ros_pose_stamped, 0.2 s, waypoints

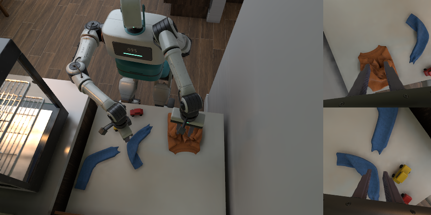R 525 48 815, 0 -1 -100, -71 -70 1, 33. L 489 330 932, 0 0 -100, -3 -100 0, 40. Base. Camera 888 299 1829, -49 -9 -87, -21 98 1
right_pose: {position: {x: 0.5251, y: 0.0481, z: 0.8148}, orientation: {x: 0.923, y: -0.384, z: 0.000, w: 0.003}}
right_gripper: {position: 0.0332}
left_pose: {position: {x: 0.4890, y: 0.3302, z: 0.9322}, orientation: {x: 1.000, y: -0.016, z: 0.000, w: 0.000}}
left_gripper: {position: 0.0398}
base: {forward: 0.0000, left: 0.0000, turn_left: 0.000}

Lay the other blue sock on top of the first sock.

right_pose: {position: {x: 0.5564, y: 0.0231, z: 0.8066}, orientation: {x: 0.906, y: -0.423, z: 0.001, w: 0.001}}
left_pose: {position: {x: 0.4890, y: 0.3302, z: 0.9322}, orientation: {x: 1.000, y: -0.017, z: 0.001, w: 0.000}}
base: {forward: -0.0001, left: 0.0001, turn_left: 0.000}
